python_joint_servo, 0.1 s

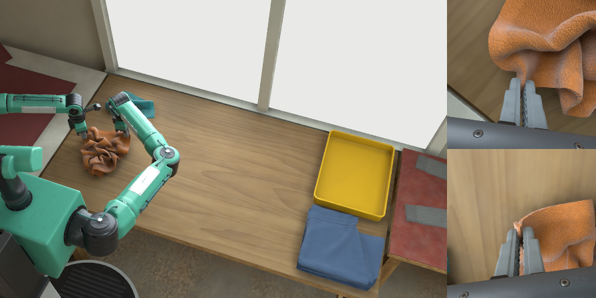R joints 76 10 -83 68 -105 89 -44, 679 1 52, 0 0 -100, -98 -19 0, 6. L joints 85 37 -100 96 85 -78 9, 604 174 49, 0 0 -100, -77 -64 0, 4. Torso joints 608. Base. Camera -461 -802 1780, 57 17 -81, 33 -94 3
right.servo_j([1.327, 0.173, -1.445, 1.178, -1.826, 1.551, -0.773])
right.gripper.move(0.006)
left.servo_j([1.492, 0.646, -1.740, 1.675, 1.479, -1.365, 0.165])
left.gripper.move(0.004)
torso.move(0.608)
base.move(0.000, 0.000, 0.000)

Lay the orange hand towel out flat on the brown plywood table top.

right.servo_j([1.363, 0.197, -1.425, 1.233, -1.798, 1.597, -0.726])
right.gripper.move(0.007)
left.servo_j([1.540, 0.660, -1.722, 1.694, 1.521, -1.412, 0.067])
left.gripper.move(0.000)
